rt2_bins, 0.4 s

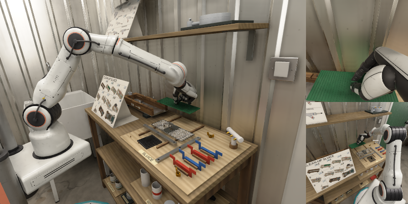R 644 -354 142, 23 52 -82, 89 -45 -4, 0, tips 22 56 176, 26 76 178, 9 64 89, -14 61 79, -31 60 72. Base. Camera -213 -814 483, 76 57 -33, 58 -81 -7

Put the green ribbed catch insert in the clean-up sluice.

0 145 196 152 142 137 123 255 128 128 128 128 128 128 128 128 128 128 128 128 128 128 128 128 128 128
